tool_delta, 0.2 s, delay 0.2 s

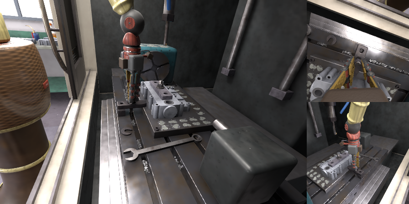R -72 279 567, 0 100 0, -62 0 79, 23. Camera 359, 4 47 88, 100 -8 0

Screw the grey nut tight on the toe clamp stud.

R500500499501500523515
